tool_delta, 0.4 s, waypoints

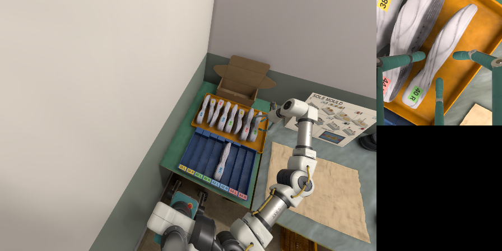R 508 823 410, -9 98 17, 91 15 -38, 57, tips 0 -36 199, 30 17 199, -30 18 199. Base. Camera 904, -1 90 44, 100 1 0

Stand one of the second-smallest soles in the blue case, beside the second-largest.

R499501508500500500501t500500500i500500500m500500500 B500500500
